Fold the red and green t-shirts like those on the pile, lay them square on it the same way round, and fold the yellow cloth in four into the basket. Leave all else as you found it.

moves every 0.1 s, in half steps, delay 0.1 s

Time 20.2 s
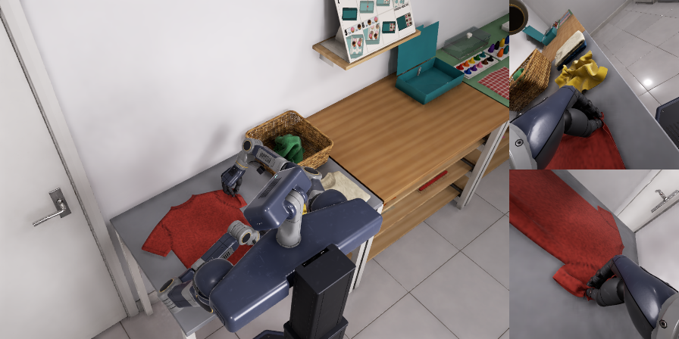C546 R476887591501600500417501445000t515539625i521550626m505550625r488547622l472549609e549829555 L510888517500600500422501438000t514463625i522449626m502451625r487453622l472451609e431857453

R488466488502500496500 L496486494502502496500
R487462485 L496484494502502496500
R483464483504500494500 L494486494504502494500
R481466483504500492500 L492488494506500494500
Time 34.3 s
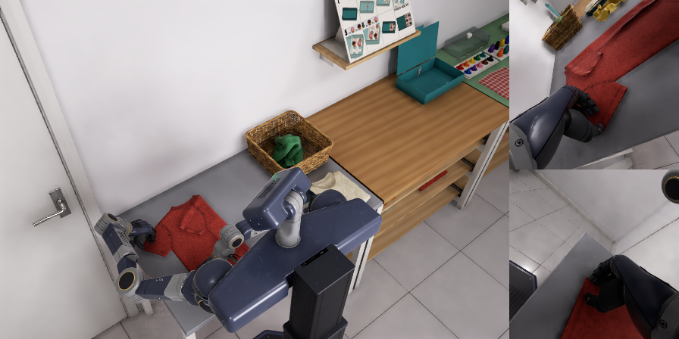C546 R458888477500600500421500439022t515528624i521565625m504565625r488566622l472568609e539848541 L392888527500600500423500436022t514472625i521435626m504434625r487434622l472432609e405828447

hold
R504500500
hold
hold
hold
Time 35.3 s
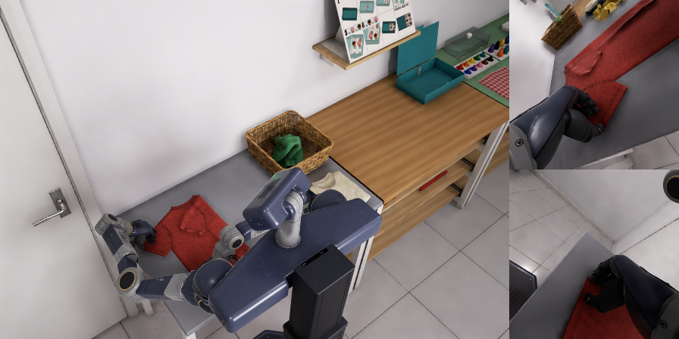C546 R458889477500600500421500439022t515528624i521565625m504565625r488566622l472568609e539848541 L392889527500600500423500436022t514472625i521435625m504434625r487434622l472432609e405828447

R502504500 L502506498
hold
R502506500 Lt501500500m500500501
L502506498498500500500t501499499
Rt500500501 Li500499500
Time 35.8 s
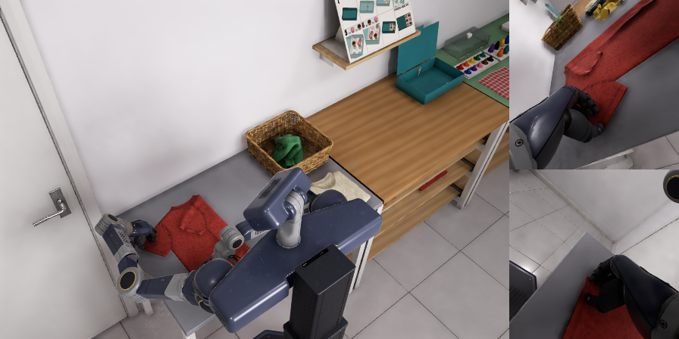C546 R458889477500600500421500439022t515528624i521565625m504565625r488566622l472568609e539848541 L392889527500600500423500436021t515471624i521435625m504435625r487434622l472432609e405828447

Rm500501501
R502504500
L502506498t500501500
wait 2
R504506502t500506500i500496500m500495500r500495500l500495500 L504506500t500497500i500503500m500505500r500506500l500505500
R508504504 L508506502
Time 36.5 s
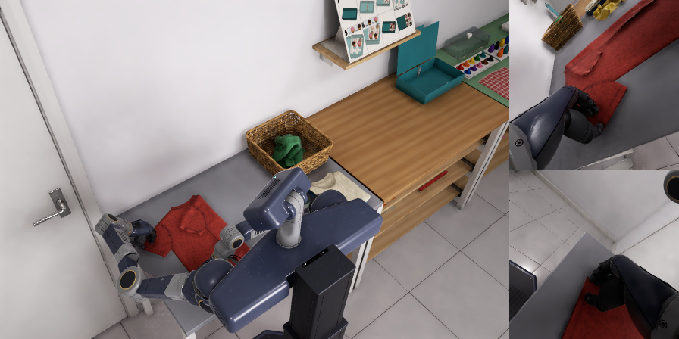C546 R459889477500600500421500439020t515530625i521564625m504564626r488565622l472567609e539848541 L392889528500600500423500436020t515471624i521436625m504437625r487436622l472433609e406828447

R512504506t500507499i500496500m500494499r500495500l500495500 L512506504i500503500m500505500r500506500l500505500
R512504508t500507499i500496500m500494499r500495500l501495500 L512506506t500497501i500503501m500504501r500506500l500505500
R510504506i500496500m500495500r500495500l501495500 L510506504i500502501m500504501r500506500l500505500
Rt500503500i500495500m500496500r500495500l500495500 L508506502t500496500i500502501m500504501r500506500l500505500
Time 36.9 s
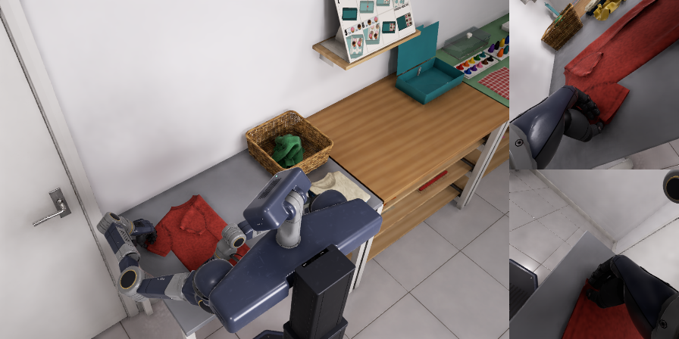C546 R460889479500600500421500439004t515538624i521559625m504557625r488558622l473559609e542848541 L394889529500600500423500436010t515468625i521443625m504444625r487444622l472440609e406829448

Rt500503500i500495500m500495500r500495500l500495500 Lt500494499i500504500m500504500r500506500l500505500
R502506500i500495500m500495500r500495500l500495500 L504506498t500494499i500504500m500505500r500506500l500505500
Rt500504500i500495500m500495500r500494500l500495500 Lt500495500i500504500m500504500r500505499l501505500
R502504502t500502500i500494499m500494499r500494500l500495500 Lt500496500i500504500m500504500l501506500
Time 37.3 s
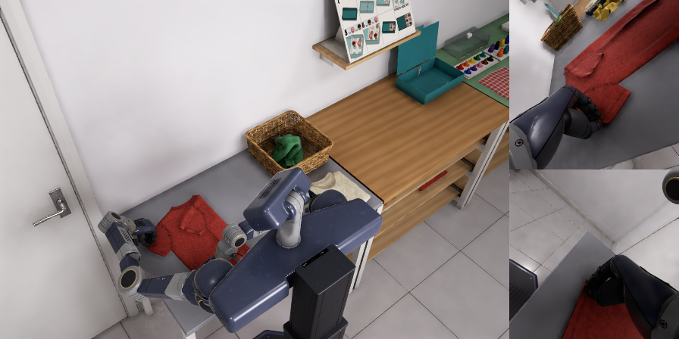C546 R460889478500600500421499439000t515539625i521555626m504553626r488551622l472553609e542848541 L394889529500600500423500436000t515463624i521448625m504450625r487452622l472447609e406829448

Rt500501499i500493498m500499499l500496500 L500508496t500495500i500504500m500504500
Rt500505499i500496499m500498499 Lt500494500i500505499
Rt502518494i499491496m501495497 Lt500496499i500502499m500501499
Rt503530487i498485493m501491496 L500508498t501483494i499508497m500505498
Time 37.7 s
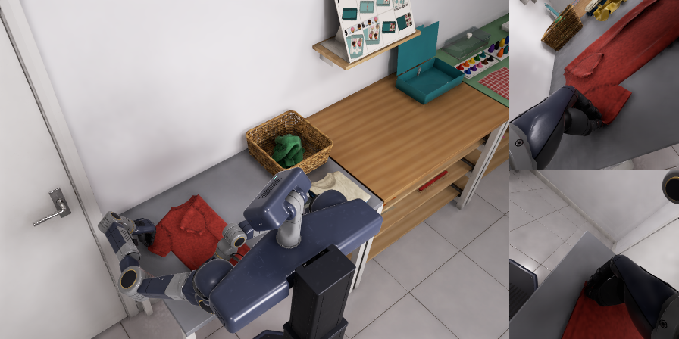C546 R461889479500600500421500439000t515539625i521553626m504553626r487547622l472549609e542848541 L394889529500600500423500436000t515462625i521450625m504451626r487453621l473451609e406829448

Rt505538480i498479490m501488494 L500506498t503470487i498515494m501509496
Lt505463480i498520490m501512494
Lt504467482
Li495517491
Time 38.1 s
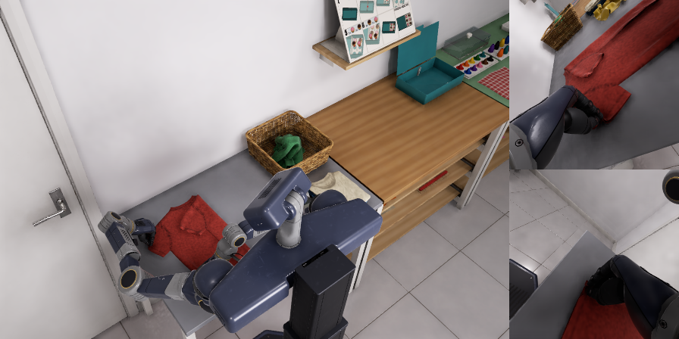C546 R460889479500600500421500439000t515540625i521553626m503552626r488547622l472549609e542848541 L394889529500600500423500436000t515454623i523451625m506453625r487453621l473451609e406829448

L502506496
hold
Li497521490
hold
L502504498
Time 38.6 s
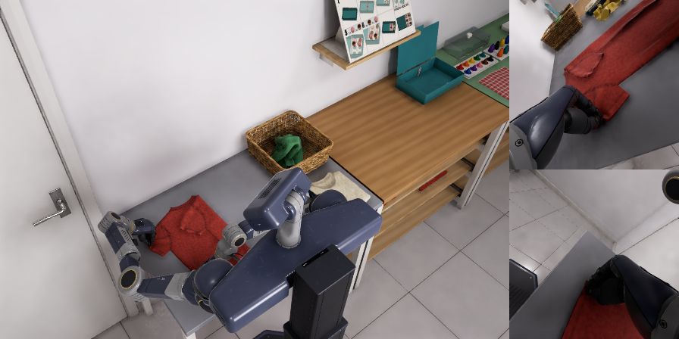C546 R460889479500600500421500439000t515540625i521553626m503552626r488547622l472549609e542848541 L394889529500600500423500436000t516454623i522450626m506453625r487453621l473451609e406829448

R504502500 L502500498
R504498500500498500500 L504492500
R504494500500498502500 L508480502
R504490500498500504500 L512470504498498502500
R506486500498500504500 L516464507
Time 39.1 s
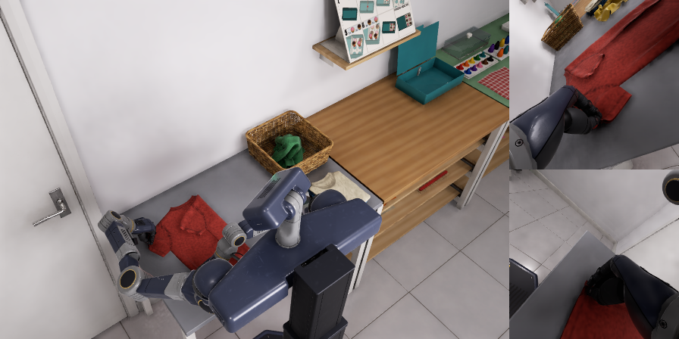C546 R461888479499600500421499439000t515540625i521554626m503552626r488547622l472549609e543848542 L395886530500600499423499436000t516454623i522450626m506453625r487453621l473451609e405828447

R508486502498500504500 L518462511498500502500
R508488504496500506500 L520464513498500502500
R508490504496500506500t504536481 L521468515498500504500
R508490504496500506500 L523470517498500504500
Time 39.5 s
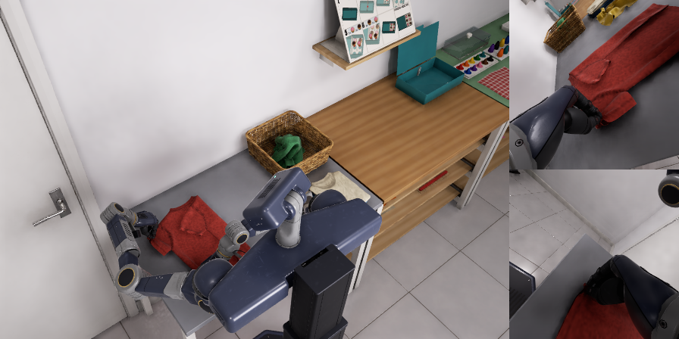C546 R462885480495600497421494439000t516541625i521554626m503550625r488547622l472549609e547849542 L398879532498600497424497435000t516454623i522450626m506453625r487453621l473451609e404825448

R510492504494500506500 L527474519496498504500
R510492504494500508500 L529474519496498504500e499478518
R510492504494500508500 L529476519496500506500
R510494504494500508500 L529480519496500506500
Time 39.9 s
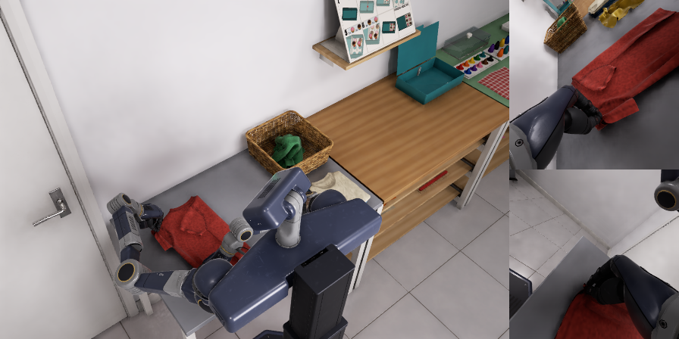C546 R463883481490599493422488439000t516541625i521554626m503550625r488547622l472549609e553850542 L403873536495600494424492435000t515454623i522450626m506453625r487453621l473451609e404821452

R512496506494500508500 L529482521496498506500
R512494506494500510500 L531484523496498506500
R512494506494500510500 L531486523496498506500
R510496506494500508500 L531488521496498506500
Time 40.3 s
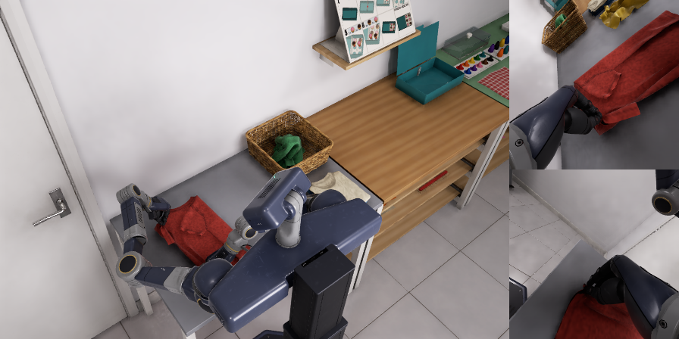C546 R465882482484598488423480440000t516541625i521555627m503550625r488547622l472549609e560852540 L409870541490599491426487435000t515454623i522450626m506453625r487453621l473451609e406818457

R510498506494500508500 L533490521496500506500
R510498504492500510500 L533492523496500506500
R512498506492500510500 L533494523496498504500
R512498506494500510500 L533498523496498504500e517486533
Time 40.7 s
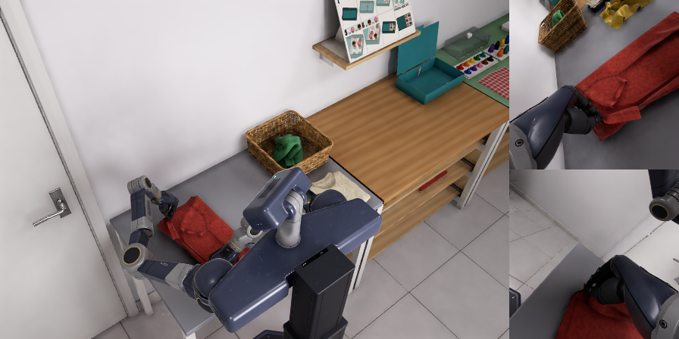C546 R466882483477596482424471441000t516541624i521555627m503550625r488547622l472549609e568852539 L416868546486598487427481435000t515454623i522450626m506453625r487453621l473451609e409816463

R510500504494500508500 L533504523496498506500
R510502504492500508500 L531508523496498506500
R510502506492500510500 L531510521496500506500
R510502506494500510500 L531512521496500506500
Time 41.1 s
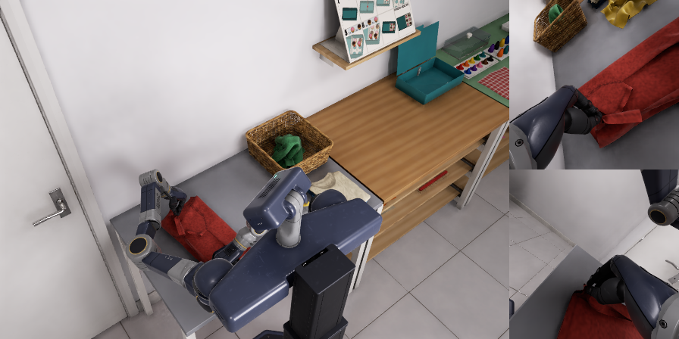C546 R468882485471593477427463443000t516541624i521555627m503550625r488547622l472549609e575853536 L423869552483597483428476434000t515455623i522450626m506453625r487453621l473451609e413814470

R510502504494500508500 L531514521496498506500
R510502504494500508500 L529516521496498506500
R510504504494500508500 L529518519496500506500
R510504504494500508500e520500489 L529518519496500504500
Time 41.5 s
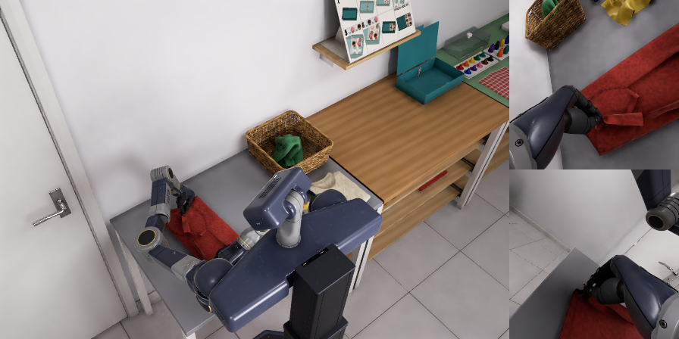C546 R470882486465589473429455445000t516542624i521555627m503550625r488547622l472549609e580853533 L429873557479596480430471435000t515455623i522450626m506453625r487453621l473451609e419814476

R508506504494500508500 L527520519498498504500
R508508504496498508500 L525522517498498506500
R508506504496498508500 L525524517496500506500
R508506504494500506500 L525524517496500504500
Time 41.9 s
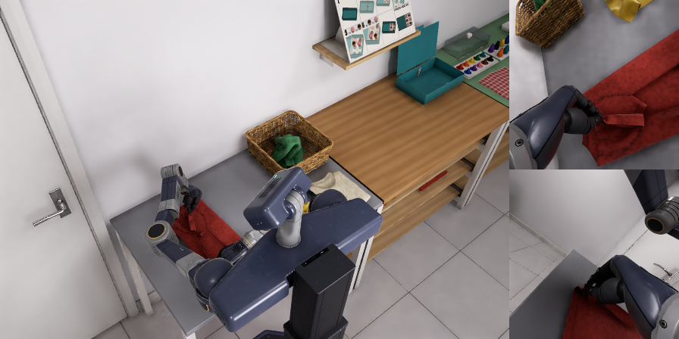C546 R472883487459585468433448447000t516542624i521555627m503550625r488547622l472549609e585854529 L435878562475594476432466436000t515455623i522450626m506453625r487453621l473451609e426815483

R508506502494500506500 L523522515498498504500
R506506502496500506500 L520520513
R504506502498500504500i498476489 L514516509498500502500
R502504500498500502500 L510512504
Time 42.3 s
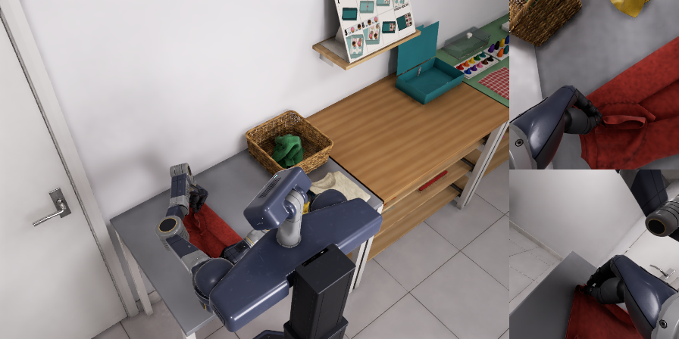C546 R473885488455583465435444449000t516542624i521555627m503550625r488547622l472549609e587856525 L439883565474593474433463436000t515455623i522450626m506453625r487453621l473451609e434816488

L506504500500500502500
L502500498
hold
hold
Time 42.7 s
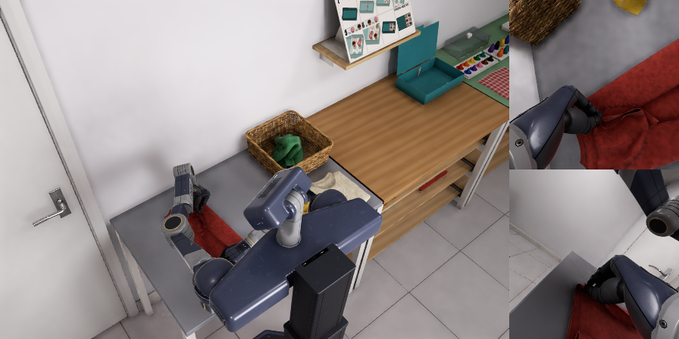C546 R473885489455582465435443449000t516542624i521555627m503550625r488547622l472549609e587857524 L440884565473593474433462436000t515455623i522450626m506453625r487453621l473451609e435816488

hold
hold
R500500496 L498498496
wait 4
L500498496
hold
L500498496
hold
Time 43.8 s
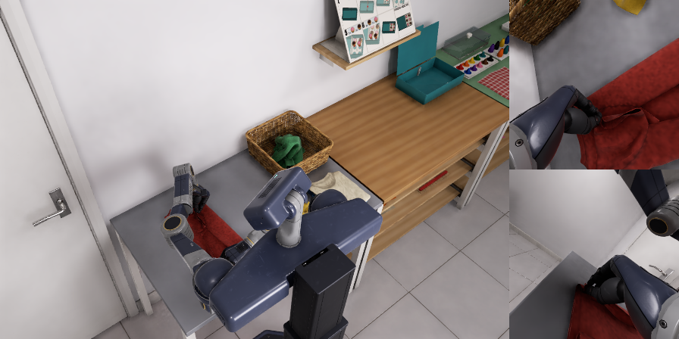C546 R473885488455582465435443449000t516542624i521555627m503550625r488547622l472549609e587857524 L440884565473593474433462436000t515455623i522450626m506453625r487453621l473451609e435816488

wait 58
R498498498502500498500t504532484i499478491m502492496r500501500l500501500 L500498496502500498500t504473485i497518491m499508495r500499501l499498500
R498496498504500496500t501515493i500492496m501502499r500507500l497508501 L500496496504500496500t501490495i499505497m498499499r500491501l499494500
R500494496508502490500t500492499i501508499m501515500r499517500l499516501 L500496496506500492500t499512501i500489500m497485501r500484501l498483501
R500492496511502486500t499482500i501513499m500519501r500519500l500518500 L502494496508500490500t498522502i499486500m497480501r500482500l500483500e479502485
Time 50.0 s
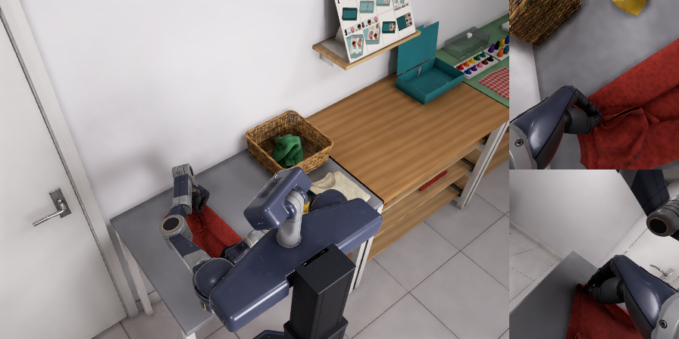C546 R473885488457584467434446448000t516543624i521557627m504553625r487551622l470554610e586855528 L440883565475594476432465435000t516454623i523448626m506452625r487447622l472447609e432817486

R500490496515500483500t499479501i500514499m500515500l501511499 L500494496512500488500t500524502i499488500m499481501r501489499
R500490498517500481500t499487501i500508500m500507500r501508500l501507499e464462559 L498494496515500487500t500513501i499490500r501493499l501493499
R498492496517500479500t500496500i500502500m500501500l501504500 L498496496515500485500t500503500r500496500l501495500
R498496496515502479500r500502500l501503500 L500494496515500485500
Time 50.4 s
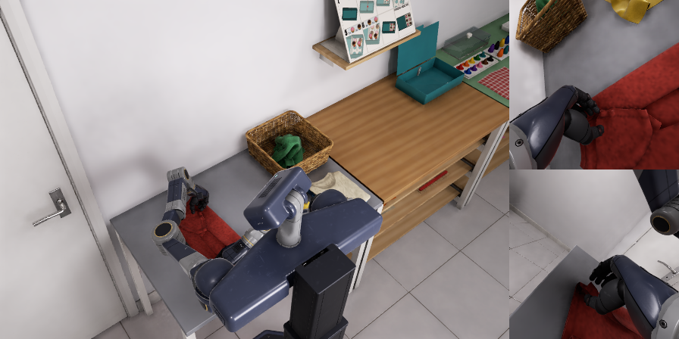C546 R473883489469592477427461443032t515523624i521570626m504570625r488569622l472570609e579848540 L440883565484597484430477433030t515477625i521433625m504431625r488432621l472431609e425819481

R498496496515502479500t500501500 L500496496515500485500
R498496496517500479500 L500496496515500487500
R498496496517500479500 L498496496515500487500
R498498498517500481500 L498498494513500486500
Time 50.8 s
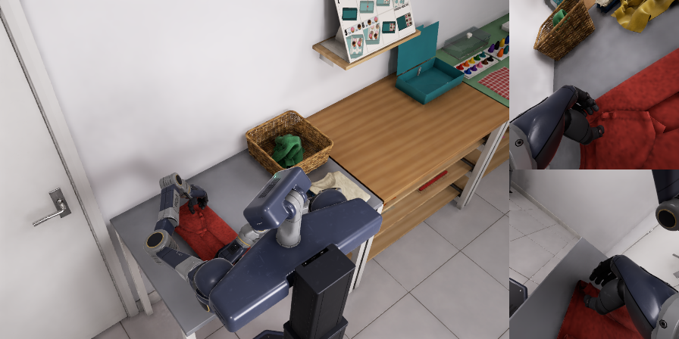C546 R473883488485598488422481440031t515524624i521570626m504569625r488570622l472572609e568845545 L440882566494600495428493431030t515476625i521431626m504431625r487430622l473428609e421824475

R498498496517500481500 L498498496513500484500
R498498496517500479500 L500498496513500486500
R498498496515500481500 L500498496512500488500
R500498496513500484500 L500500496510500488500
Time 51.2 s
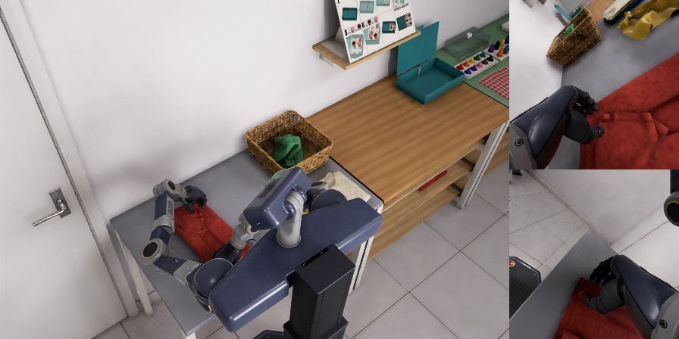C546 R473883489500600501421501439030t515524624i521570626m504569625r488570622l472572609e554841549 L440882565505600505428507431030t515476625i521431626m504431625r487430622l473428609e419829470

R500498496508500490500 L500500498506500492500
R500500498506500494500 L500498498504500496500
hold
hold
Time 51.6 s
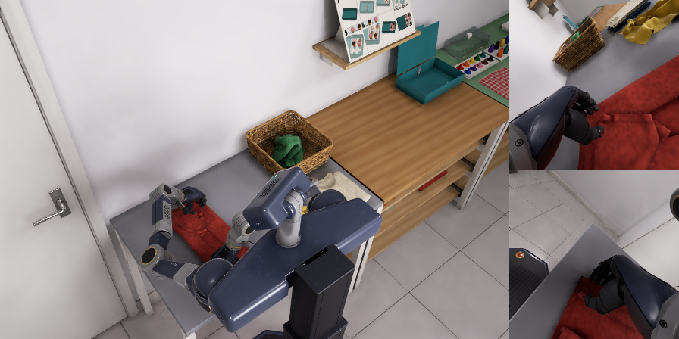C546 R473883488507600507421510439030t515524624i521570626m504569625r488570622l472572609e549839550 L440882566510599510429514431030t515476625i521431626m504431625r487430622l473428609e419831468

hold
R504496500500504500500t500503500i500498500m500499500r500498500l500498500 L496496492t500498500i500502500m500502500r500502500l500502500e494492498
R508492504498508502500t501509498i500494499m500497499 L487490485500496500500
R512484510498514504500t500503499i500497499m500498499 L475478475498492502500
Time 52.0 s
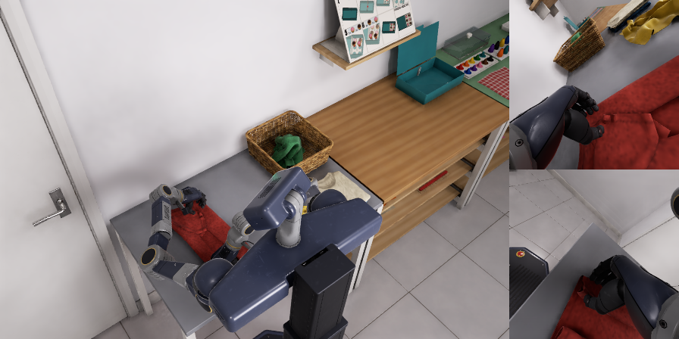C546 R473882489507600506420510441028t515526624i521568626m504569625r488569622l472571609e551839550 L439881565510599509429514431028t515475625i521432626m504432625r487431622l473429609e417830467

R517478515496520506500t500499500i500501500m500499500 L467470463496488504500
R521476521496526508500t499496501i500502500 L462466450496484504500
R527476525496528508500 L462466442496482504500
R529478527498530506500e558504494 L468470441496480502500e464490439
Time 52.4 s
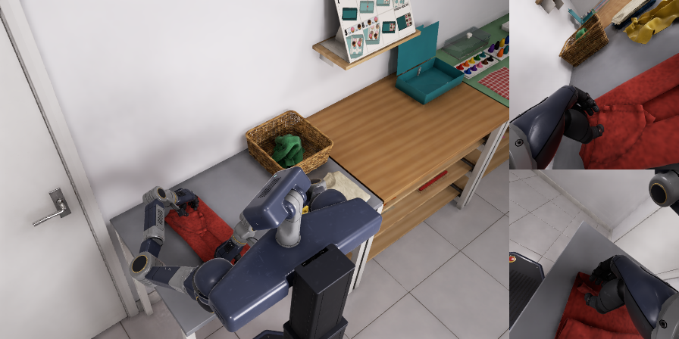C546 R477878493503600502411504455025t515527624i521567625m504567625r488568622l472570609e562841548 L431875556507599508436510424026t515474625i521433626m504432625r487432622l473430609e409829455

R531482527498532504500e558502492 L476476441496478502500
R535488529498532502500 L486484439494478502500
R539492532498532500500 L498490438494476502500
R543494536496532500500 L511494430494474500500
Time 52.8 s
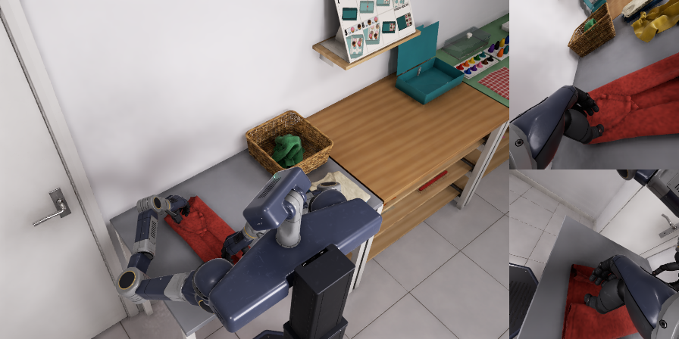C546 R484874500500600500403500477026t515526624i521567625m504567625r488568622l472570609e576842545 L427871543504600505449507414026t515474625i521433626m504432625r487432622l473430609e403828440

R545496538496532500500 L519494425492474498500
R545496536498530498500 L525496421492474498500e491496432
R541496532498528498500 L529496419492474498500
R533498525496526500500 L535496421494472498500
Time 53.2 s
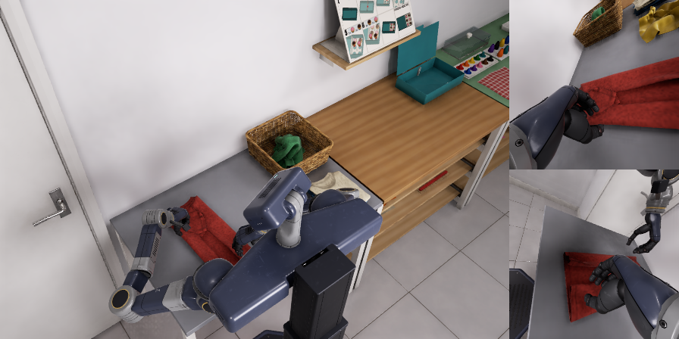C546 R493873508500600497400500501026t515526624i521567625m504567625r488568622l472570609e591842538 L431870526504600502468503405026t515474625i521433626m504432625r487432622l473430609e402828424

R525500521496526500500 L541498424494472498500
R518502511498524500500 L549502428496474498500
R512502504498522500500 L555506432498474496500
R508506500498518502500 L559510436500474496500e522528455
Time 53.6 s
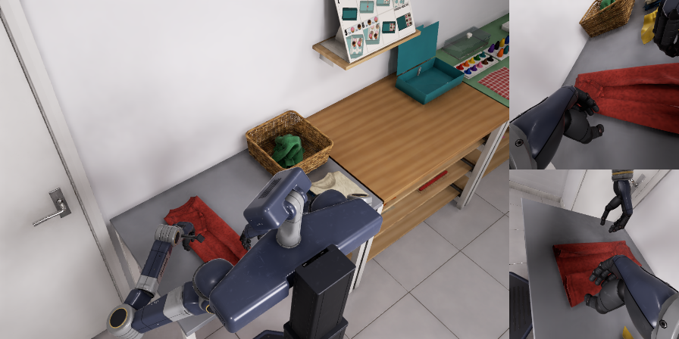C546 R498874511499600494402500520026t515526624i521567625m504567625r488568622l472570609e597844532 L440870510505600500488500401026t515474625i521433626m504432625r487432622l473430609e405833412

R508510498498516504500 L560514438500474496500
R510512496498516504500 L564518442502476496500
R508514494498516504500 L566522447502476496500
R506518494498516504500 L568526451502474496500
